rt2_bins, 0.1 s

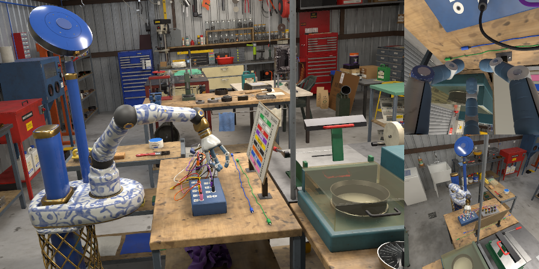R 602 -101 1086, 36 -25 -90, 72 68 10, 26, tips 0 -21 147, 18 11 147, -18 11 147. Base. Camera 471 -1662 1685, 3 96 -27, 100 -6 -7

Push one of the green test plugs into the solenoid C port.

0 137 120 123 112 136 146 208 128 128 128 128 128 128 128 128 128 128 128 128
